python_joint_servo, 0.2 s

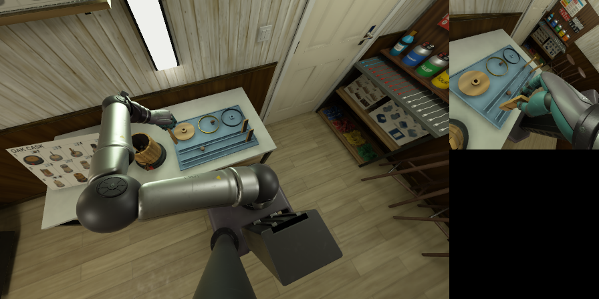R joints -83 62 -70 86 23 75 95, 468 244 327, -1 3 -100, 19 -98 -3, 7, tips 15 34 125, 24 55 126, 6 57 125, -10 43 57, -22 42 51. Torso joints 875. Base. Camera -1 135 918, 41 -15 -90, -35 -94 0
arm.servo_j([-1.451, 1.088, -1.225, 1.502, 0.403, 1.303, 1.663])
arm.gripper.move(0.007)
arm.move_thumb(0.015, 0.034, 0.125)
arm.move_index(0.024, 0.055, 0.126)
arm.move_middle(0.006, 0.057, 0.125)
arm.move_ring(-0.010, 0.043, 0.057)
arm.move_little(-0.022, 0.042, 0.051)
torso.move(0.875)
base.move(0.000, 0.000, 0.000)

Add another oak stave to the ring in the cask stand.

arm.servo_j([-1.464, 1.079, -1.194, 1.404, 0.365, 1.274, 1.572])
arm.gripper.move(0.000)
arm.move_thumb(0.016, 0.044, 0.122)
arm.move_index(0.022, 0.048, 0.124)
arm.move_middle(0.006, 0.054, 0.124)
arm.move_ring(-0.010, 0.043, 0.056)
